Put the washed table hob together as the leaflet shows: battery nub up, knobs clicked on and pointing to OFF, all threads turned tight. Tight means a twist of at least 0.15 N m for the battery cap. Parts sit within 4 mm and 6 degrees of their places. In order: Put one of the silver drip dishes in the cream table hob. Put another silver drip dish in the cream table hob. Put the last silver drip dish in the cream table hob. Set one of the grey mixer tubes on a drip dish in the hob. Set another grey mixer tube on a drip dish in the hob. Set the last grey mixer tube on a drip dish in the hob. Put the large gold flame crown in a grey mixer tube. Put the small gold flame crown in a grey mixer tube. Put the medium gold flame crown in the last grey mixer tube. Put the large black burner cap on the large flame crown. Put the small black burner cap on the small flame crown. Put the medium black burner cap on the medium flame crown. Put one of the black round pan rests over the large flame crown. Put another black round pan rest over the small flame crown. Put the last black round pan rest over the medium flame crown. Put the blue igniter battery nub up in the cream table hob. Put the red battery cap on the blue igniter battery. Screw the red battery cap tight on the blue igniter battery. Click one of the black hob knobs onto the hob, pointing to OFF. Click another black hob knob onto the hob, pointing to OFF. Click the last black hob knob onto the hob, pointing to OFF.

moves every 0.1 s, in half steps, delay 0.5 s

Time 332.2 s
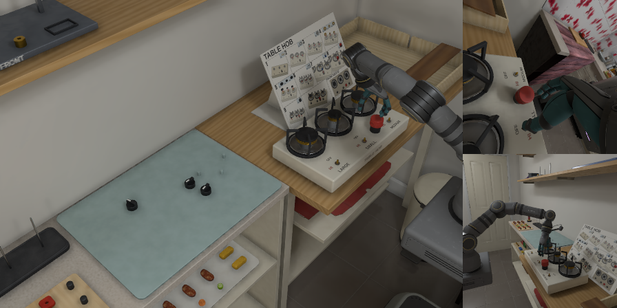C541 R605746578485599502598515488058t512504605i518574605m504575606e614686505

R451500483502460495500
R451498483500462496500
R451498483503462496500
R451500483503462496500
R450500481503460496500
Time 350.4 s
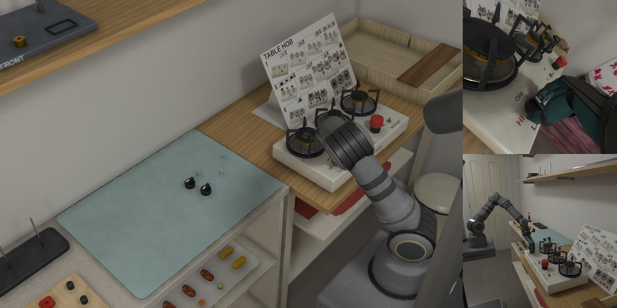C541 R577765541500600502566499575024t512520604i517558606m504556605e558675454

hold
hold
hold
R500514500
R500504500
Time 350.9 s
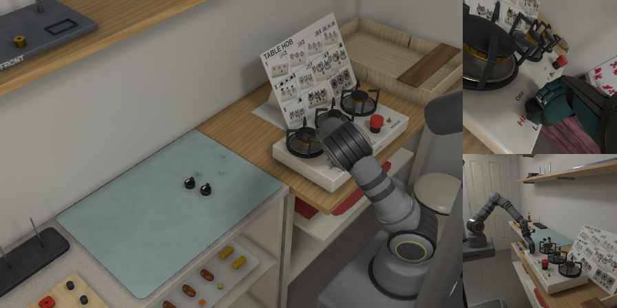C541 R577766541499600503566498575023t513520604i518557605m503555604e558676454

R500496500497500499500
R500490500
R500490500
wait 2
Rt502523493i499484495m501493498
R500492500t501508498i500494499m500498499
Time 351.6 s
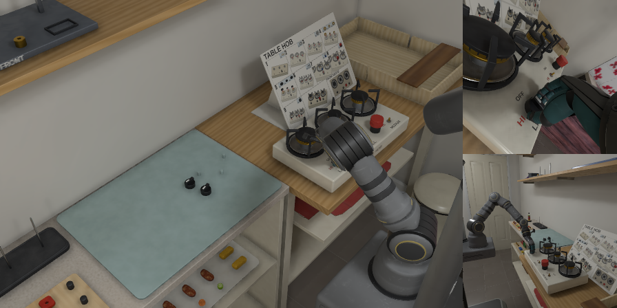C541 R577765541499600502566499575024t512520604i518557605m503555604e558675454

Rt500499500i500501500m500501500
R500492500t500499500i500501500
Rt500499500i500501500m500502500
Rt500498500i500502500
Rt500495499i500505499m500505499
Rt500490499i500511499m500512499
Rt501492500i500509500m500511500
Rt501496500i500504500m500506500
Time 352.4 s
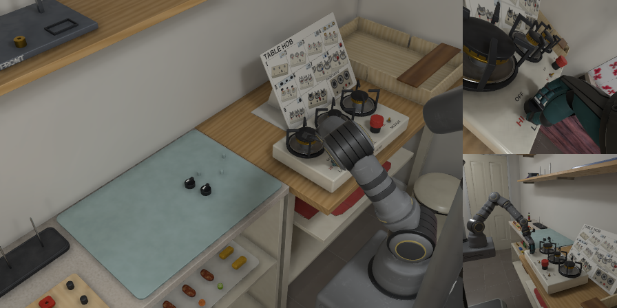C541 R577765541500600502566499575028t512518605i518560606m503558605e558675454

hold
hold
hold
hold
R500494500
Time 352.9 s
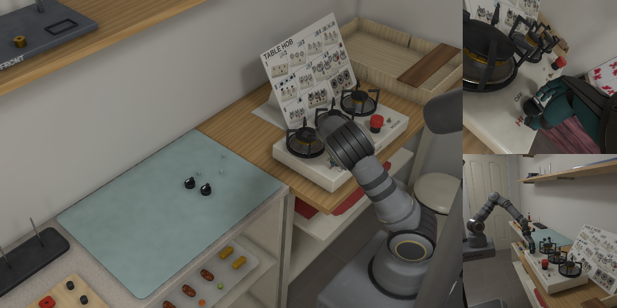C541 R577764541499600502566499575047t512509604i518570605m503568605e559674453

R500474500
R500450500
R493422499500494500500
R479408497500488500500
R449422492500476500500
R419450487497468499500
R400476484497462499500
R390492482499460498500
